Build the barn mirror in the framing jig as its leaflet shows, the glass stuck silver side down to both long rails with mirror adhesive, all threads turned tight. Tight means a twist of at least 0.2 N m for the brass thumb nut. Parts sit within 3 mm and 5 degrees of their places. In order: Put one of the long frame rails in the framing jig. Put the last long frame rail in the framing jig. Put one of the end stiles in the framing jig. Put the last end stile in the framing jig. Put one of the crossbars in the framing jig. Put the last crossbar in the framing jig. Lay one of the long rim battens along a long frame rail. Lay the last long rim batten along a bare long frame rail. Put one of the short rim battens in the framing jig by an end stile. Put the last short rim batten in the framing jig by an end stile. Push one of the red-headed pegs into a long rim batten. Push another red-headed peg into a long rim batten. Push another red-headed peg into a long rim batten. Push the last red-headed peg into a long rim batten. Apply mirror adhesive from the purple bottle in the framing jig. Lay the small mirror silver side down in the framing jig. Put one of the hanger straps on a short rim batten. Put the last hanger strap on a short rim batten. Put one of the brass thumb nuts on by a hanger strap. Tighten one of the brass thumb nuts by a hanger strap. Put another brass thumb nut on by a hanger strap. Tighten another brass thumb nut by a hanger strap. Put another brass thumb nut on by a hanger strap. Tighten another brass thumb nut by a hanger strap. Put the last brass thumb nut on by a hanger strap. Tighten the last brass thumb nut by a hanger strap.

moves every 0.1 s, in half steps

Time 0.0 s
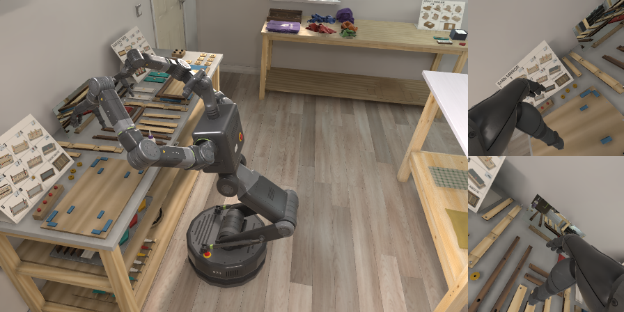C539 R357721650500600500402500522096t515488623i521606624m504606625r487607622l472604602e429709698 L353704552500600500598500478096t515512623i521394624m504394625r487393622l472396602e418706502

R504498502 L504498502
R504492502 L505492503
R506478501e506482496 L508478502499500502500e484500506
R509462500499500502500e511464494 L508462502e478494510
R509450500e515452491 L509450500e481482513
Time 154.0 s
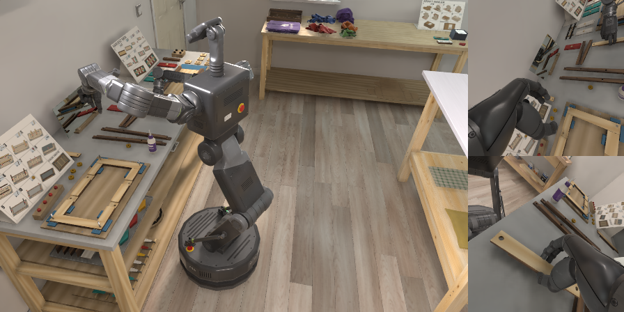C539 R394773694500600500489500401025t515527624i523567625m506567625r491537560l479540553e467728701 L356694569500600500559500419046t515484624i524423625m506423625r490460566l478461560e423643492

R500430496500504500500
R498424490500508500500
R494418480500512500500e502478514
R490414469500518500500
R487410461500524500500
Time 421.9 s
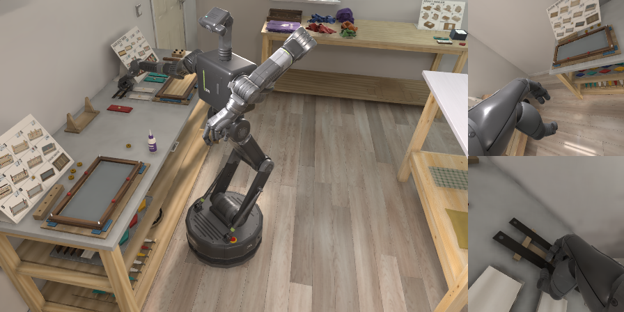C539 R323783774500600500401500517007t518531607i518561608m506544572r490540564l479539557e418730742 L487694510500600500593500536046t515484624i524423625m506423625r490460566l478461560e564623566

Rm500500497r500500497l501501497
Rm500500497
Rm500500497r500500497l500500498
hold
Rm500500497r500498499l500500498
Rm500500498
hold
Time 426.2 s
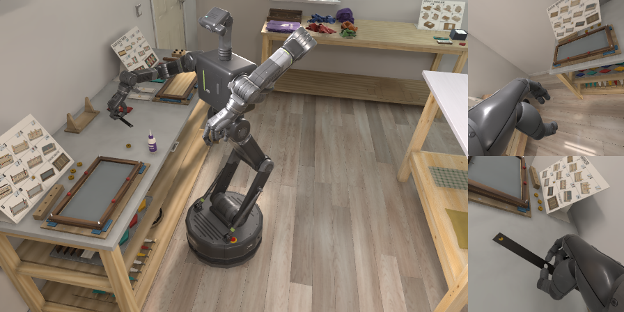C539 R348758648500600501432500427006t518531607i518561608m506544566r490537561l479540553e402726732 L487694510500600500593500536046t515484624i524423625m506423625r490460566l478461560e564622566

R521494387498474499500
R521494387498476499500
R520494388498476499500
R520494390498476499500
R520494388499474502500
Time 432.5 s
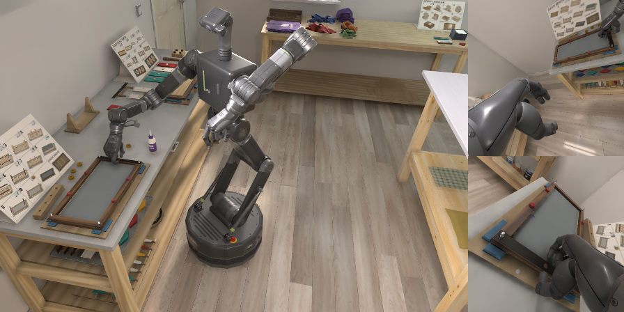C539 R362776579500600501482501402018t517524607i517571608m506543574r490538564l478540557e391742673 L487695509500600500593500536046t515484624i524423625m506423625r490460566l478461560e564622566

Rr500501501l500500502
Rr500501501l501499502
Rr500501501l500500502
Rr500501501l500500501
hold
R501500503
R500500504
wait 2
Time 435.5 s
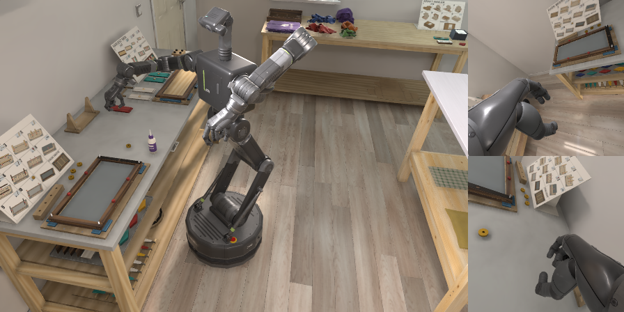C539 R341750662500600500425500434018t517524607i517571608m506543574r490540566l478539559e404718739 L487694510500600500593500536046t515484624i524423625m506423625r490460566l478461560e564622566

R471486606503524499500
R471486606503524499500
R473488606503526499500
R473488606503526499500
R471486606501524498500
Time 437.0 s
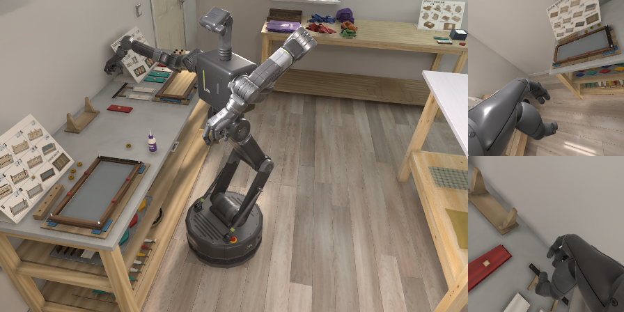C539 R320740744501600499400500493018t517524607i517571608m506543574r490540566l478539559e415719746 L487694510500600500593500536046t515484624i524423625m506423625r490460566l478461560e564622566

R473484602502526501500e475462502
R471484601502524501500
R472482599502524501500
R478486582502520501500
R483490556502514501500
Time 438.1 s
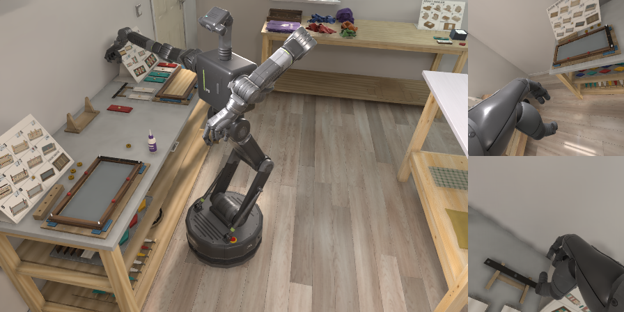C539 R312735777500600500402500520018t517524607i517571608m506543574r490540566l478539559e405704745 L487694510500600500593500536046t515484624i524423625m506423625r490460566l478461560e564622566

R499500497 L499504497
R500512496e493526492 L500516496e499516502
R500530496e487552485 L500534496e499534502
R500548496e486568483 L499548497e500546500
R499548497e488562483 L499552497e499546497
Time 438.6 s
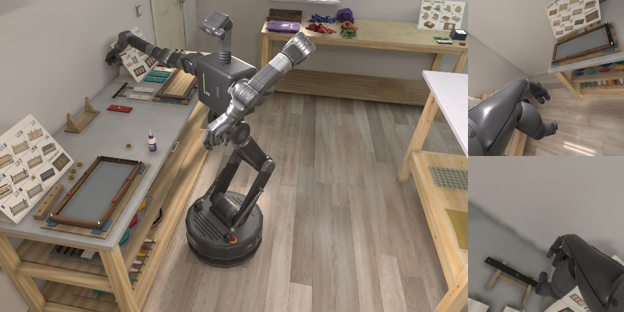C539 R312741777500600500402500520018t517524607i517571608m506543574r490540566l478539559e403713742 L487701510500600500593500536046t515484624i524423625m506423625r490460566l478461560e564628566

R499548497e489558486 L500550496e499544497
R499540497e490550489 L498542495e500544500
R500538496e490550489 L498542495e500544500
R500538496e490550489 L499542497e502544501
R501536498e488550488 L501538498e501544503
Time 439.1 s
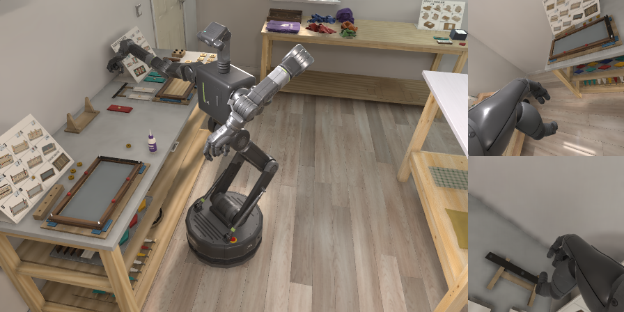C539 R312754777500600500402500520018t517524607i517571608m506543574r490540566l478539559e400728739 L487713510500600500593500536046t515484624i524423625m506423625r490460566l478461560e564640565

R501526498e488544488 L501528498e503542508
R501514498500500500500e487532490 L502516496e503532508
Re493514492
L500498496
L499500497
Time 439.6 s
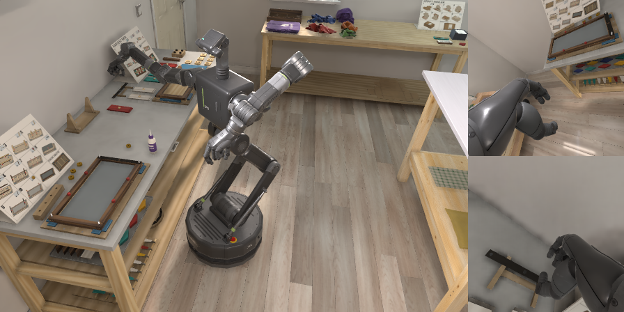C539 R312757777500600500402500520018t517524607i517571608m506543574r490540566l478539559e398734737 L487717510500600500593500536046t515484624i524423625m506423625r490460566l478461560e564646566

R500500496
Rt500501500i500498500
R498510495t500502499i500497499
R499526493t500501500i500499500
R499538493
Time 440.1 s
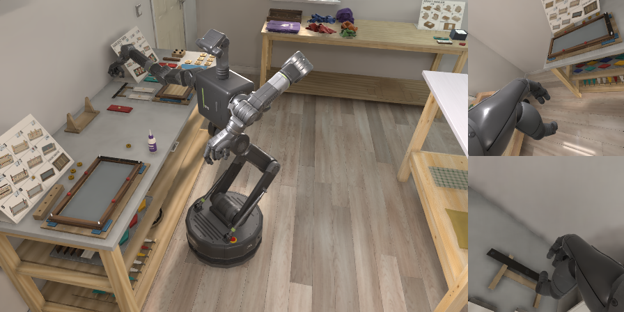C539 R312760776500600500402500520016t517525606i517568608m506543574r490540566l478539559e398736736 L487717510500600500593500536046t515484624i524423625m506423625r490460566l478461560e564646566

R500540496
R502528496
hold
R499498497
R499498497
hold
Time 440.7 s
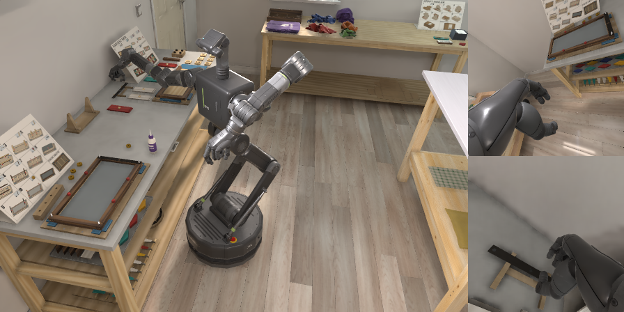C539 R312766776500600500402500520016t517525607i517569608m506543574r490540566l478539559e399739735 L487717510500600500593500536046t515484624i524423625m506423625r490460566l478461560e564646566

R499508497
R500522496500498500500
R498542495500496500500
R498556495502496501500
R498554495502496501500
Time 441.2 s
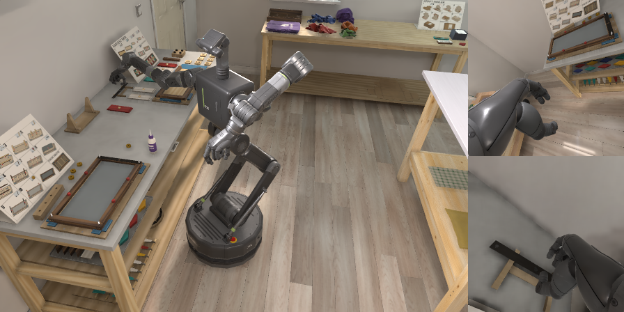C539 R311774776500600500402500518016t517525607i517569608m506543574r490540566l478539559e400743734 L487717510500600500593500536046t515484624i524423625m506423625r490460566l478461560e564646566

R500542496
R499528497
R499522497
R499514497
R499508497
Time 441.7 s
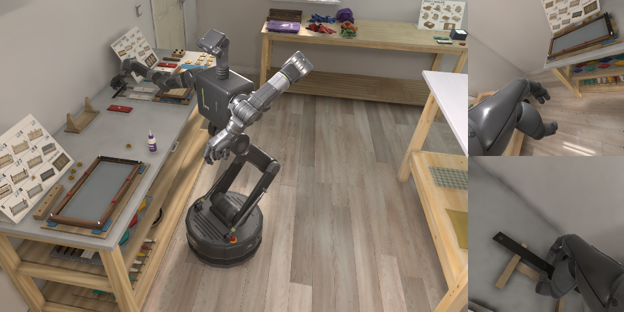C539 R311783776500600500401500517016t517525607i517569608m506543574r490540566l478539559e400745733 L487717510500600500593500536046t515484624i524423625m506423625r490460566l478461560e564646566

hold
R501500498
hold
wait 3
R500496496
R499496493
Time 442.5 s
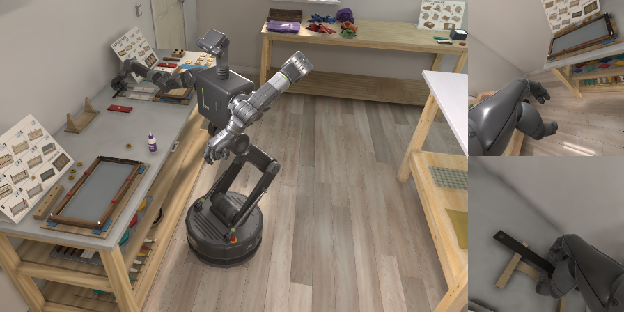C539 R311784776500600500401500517016t517525607i517569608m506543574r490540566l478539559e400746733 L487717510500600500593500536046t515484624i524423625m506423625r490460566l478461560e564646566

hold
hold
hold
Rt501504500i501495500
hold
Ri500494500
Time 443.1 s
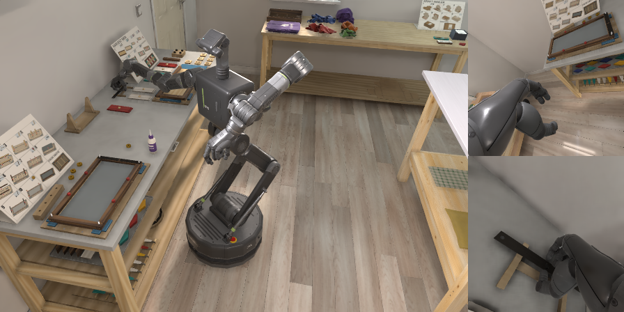C539 R311784775500600500401500517011t518528607i518565608m506543574r490540566l478539559e400746733 L487717510500600500593500536046t515484624i524423625m506423625r490460566l478461560e564646566

Rt500502500i500495500
Rt500502500i501495500
Rt500502500i501494500
Ri500499499
Rt500502499i500497498m500500499r500501499
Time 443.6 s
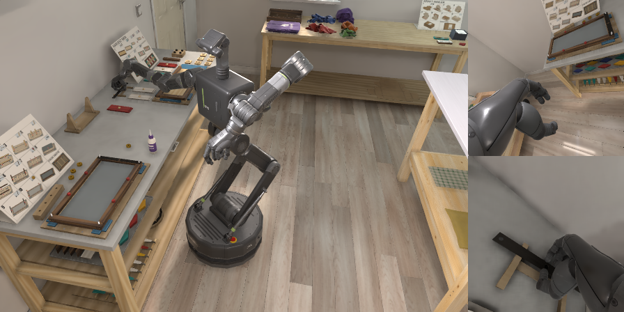C539 R311783775500600500401500517007t518530607i518560609m506543574r490540566l478539559e400746733 L487717510500600500593500536046t515484624i524423625m506423625r490460566l478461560e564646566

Rt500503498i501496497m500500497r500501498l500500498
Rt500504498i501494498r500500497
R500498496m500500497r500500497l501500497
Rm500500497r500500497
hold
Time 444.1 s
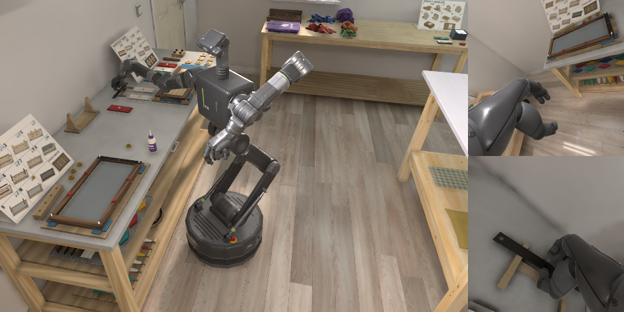C539 R311783775500600500401500517006t518531607i518560609m507543570r491540562l479539556e400746733 L487717510500600500593500536046t515484624i524423625m506423625r490460566l478461560e564646566

Ri501494497m500500498r499501498l500501499
hold
Rr500498499
hold
Rr500498499
Rr500498500
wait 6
R501486498
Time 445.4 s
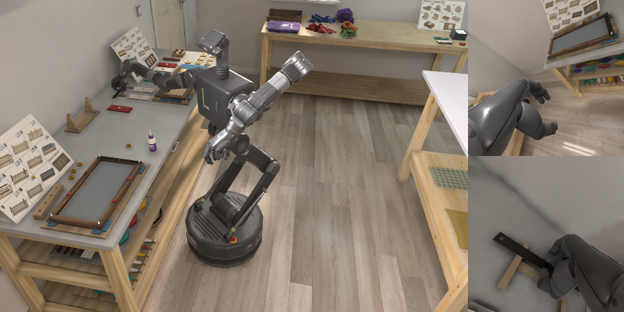C539 R311783775500600500401500517006t518531607i518560609m507543568r490537560l479540555e400746733 L487717510500600500593500536046t515484624i524423625m506423625r490460566l478461560e564646566

R501470498
R498450499
R499438497
R499430493500498500500
R498428486500496500500
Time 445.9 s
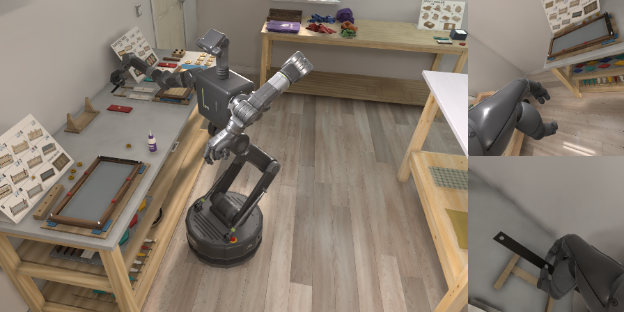C539 R311772775500600500401500517006t518531607i518560609m507543568r490537560l479540555e400742734 L487717510500600500593500536046t515484624i524423625m506423625r490460566l478461560e564646566

R494426475500492500500
R492428461500488500500
R486428443500480500500
R482432428498476499500
R481434421498474499500
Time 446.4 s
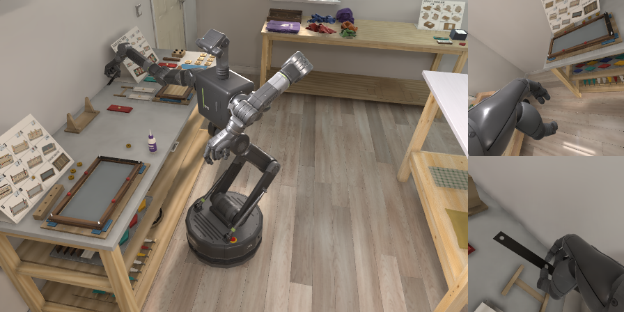C539 R308753763500600500400500503006t518531607i518560609m507543568r490537560l479540555e396735735 L487717510500600500593500536046t515484624i524423625m506423625r490460566l478461560e564646566

R480434418500472500500
R481436416500472500500
R482438419499472502500
R484450433497478501500
R489462453498484499500e497458505
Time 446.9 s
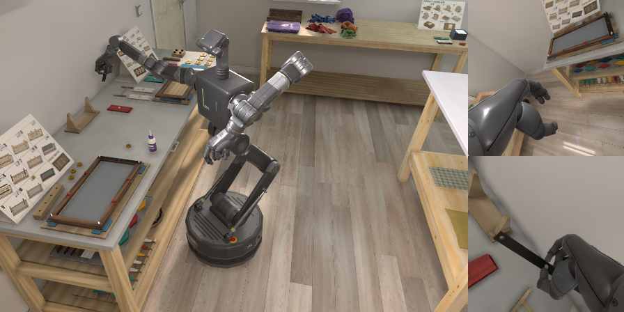C539 R304738744500600501402500479006t518531607i518560609m507543568r490537560l479540555e393725735 L487717510500600500593500536046t515484624i524423625m506423625r490460566l478461560e564646566

R494478475498490499500e502472505
Re503488503
hold
R499498497
hold
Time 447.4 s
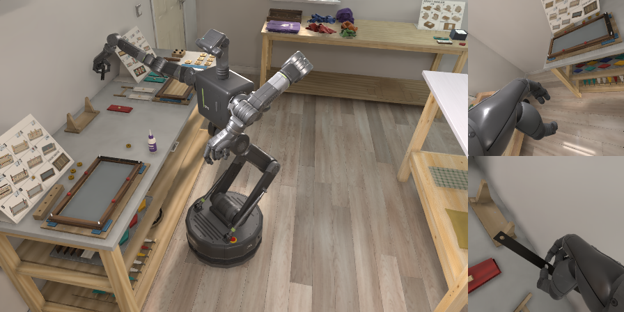C539 R303735741500600500403500475006t518531607i518560609m507543568r490537560l479540555e393721736 L487717510500600500593500536046t515484624i524423625m506423625r490460566l478461560e564646566

B500501501
R500498496 B503507508
B507519520
B511534535
B514546547
